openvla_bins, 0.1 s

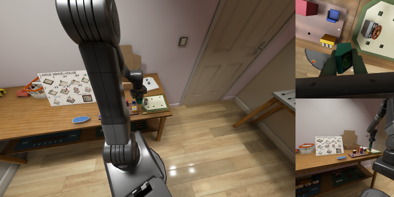R -65 16 754, -1 65 76, 87 -37 34, 26. Base. Camera 716, 0 -65 -76

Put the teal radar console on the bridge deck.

143 133 139 128 140 142 0 128 128 128
